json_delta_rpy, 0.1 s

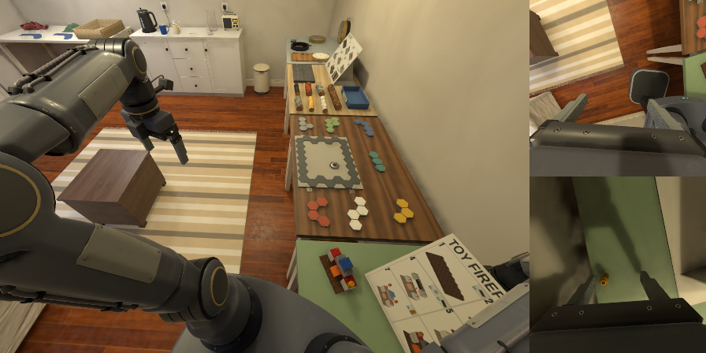R 450 -511 21, 0 0 -100, -38 93 0, 80. L 285 437 402, 0 0 -100, 0 -100 0, 110. Base. Camera 42 32 763, 59 28 -76, 42 -91 0

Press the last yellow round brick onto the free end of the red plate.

{"right": {"position": {"x": -0.1, "y": 0.2, "z": -0.5}, "rotation": {"roll": 0.1, "pitch": 0.1, "yaw": 0.0}, "grip": 0.36}}
